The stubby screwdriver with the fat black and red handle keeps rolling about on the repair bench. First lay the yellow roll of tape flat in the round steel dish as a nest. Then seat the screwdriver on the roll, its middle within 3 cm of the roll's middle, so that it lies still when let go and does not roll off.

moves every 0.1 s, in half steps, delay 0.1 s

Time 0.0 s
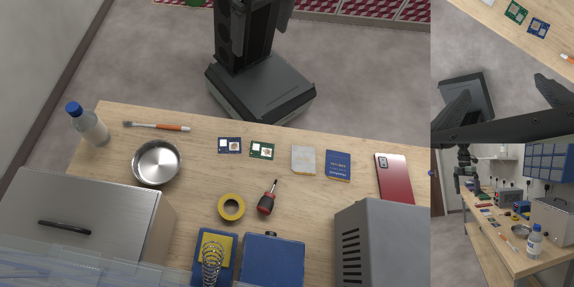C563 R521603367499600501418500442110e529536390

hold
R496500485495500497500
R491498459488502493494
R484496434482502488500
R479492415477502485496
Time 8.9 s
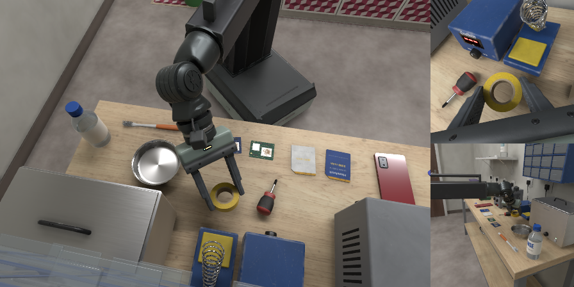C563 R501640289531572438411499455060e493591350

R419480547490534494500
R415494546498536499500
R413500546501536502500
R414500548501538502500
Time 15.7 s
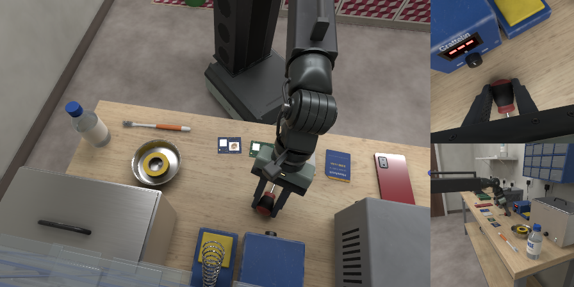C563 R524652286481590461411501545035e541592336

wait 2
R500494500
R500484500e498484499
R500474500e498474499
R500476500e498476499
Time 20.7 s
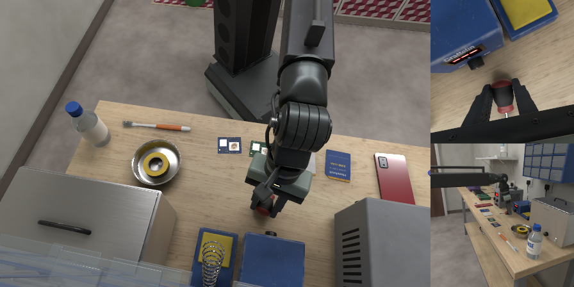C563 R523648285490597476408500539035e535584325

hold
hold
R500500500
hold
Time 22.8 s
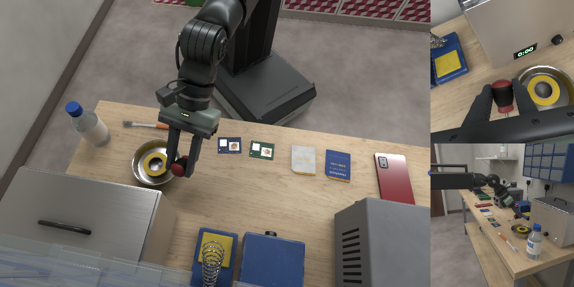C563 R474633303476579443408500539035e503581363

R423500521
R444500515
R474498509
R493498504
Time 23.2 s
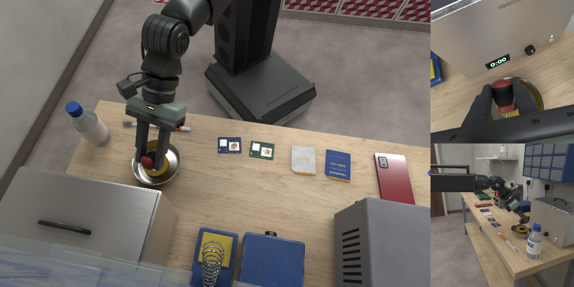C563 R459634307476578443408500539035e489581366

hold
hold
R496510495507498496500
R491520490514498492500
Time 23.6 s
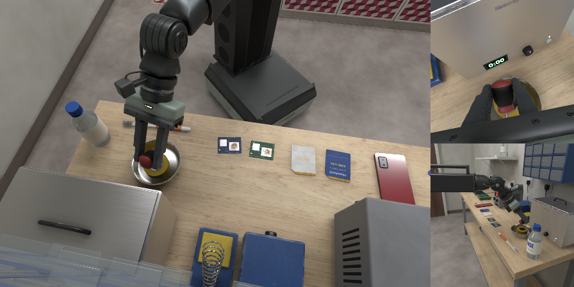C563 R459634307476579443408500539035e488581367

R489526489520500490500
R494530493522500490500
R497528497522500490500
R499524498521500492500
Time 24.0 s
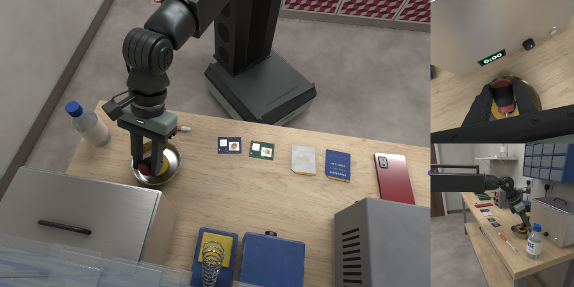C563 R457640305482588456408501538035e482581357

R500518500517500493500
R500510500509500495500
R500504500504500499500
R501502502502500499500
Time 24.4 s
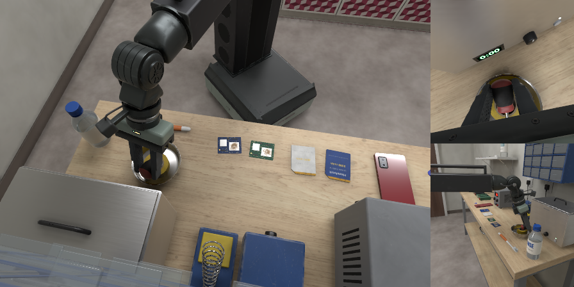C563 R457643305486593465408501538035e479581350

hold
R500500500
R500500500500500500515
hold
hold
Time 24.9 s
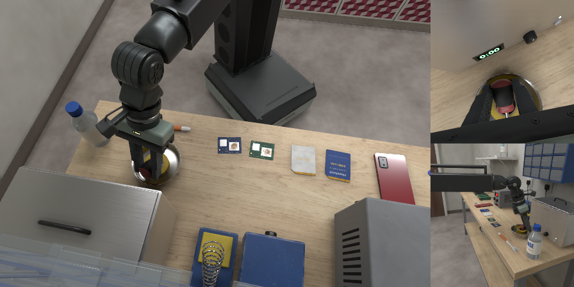C563 R457643305486593465408500538035e479581349

hold
hold
hold
R500498500498500501500
R501492502491500505500
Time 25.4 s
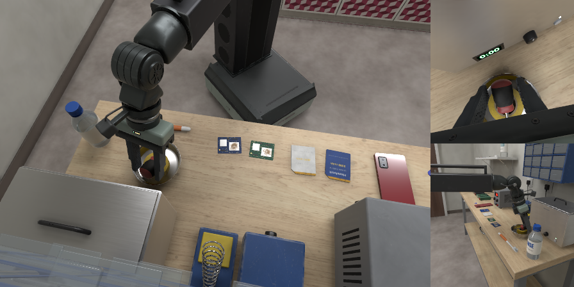C563 R457643305486593465408501538050e479581349

R504482505481500507500
R505468509474500509500
R506458515468500513504
R513454534469500515500
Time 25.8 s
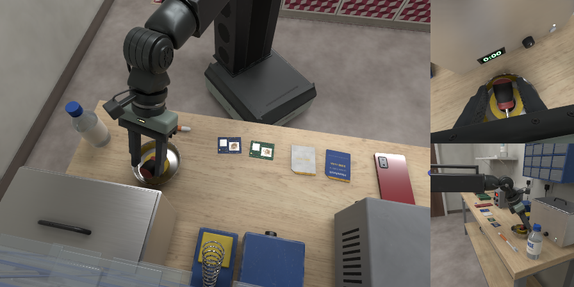C563 R458638306481585451408501538050e482581358

R523454554470500512511
R530462573477500508500
R533472584485500506514
R530482573491500505500
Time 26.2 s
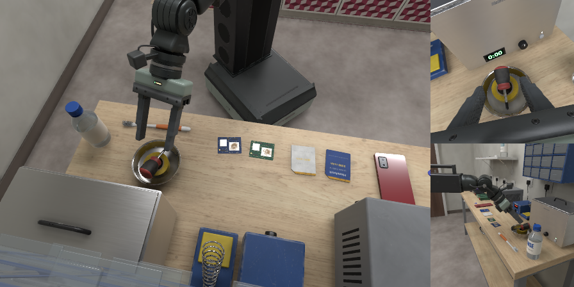C563 R463630320475572436407501538064e492581380

R522488552494500502500
R511496526
R504500507500500500500
hold
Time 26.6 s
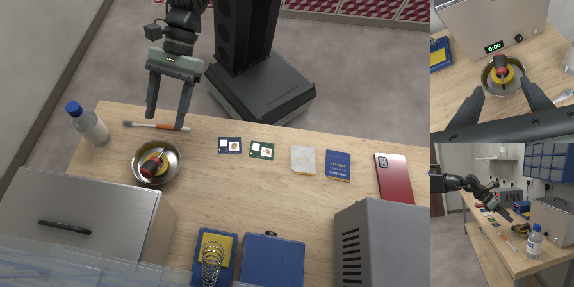C563 R467627329473569433407501538064e498581395

hold
hold
hold
hold
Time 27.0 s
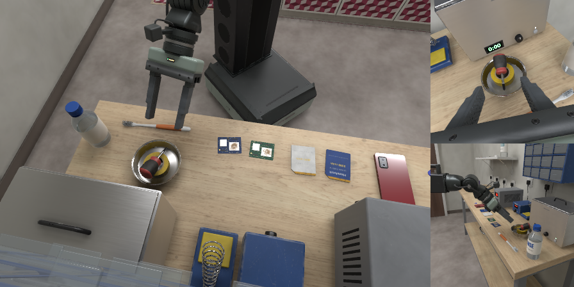C563 R467627329473569433407501538064e498581395

hold
hold
hold
hold
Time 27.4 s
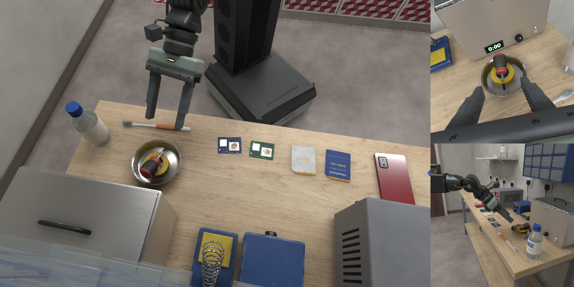C563 R467627329473569433407501538064e498581395

done
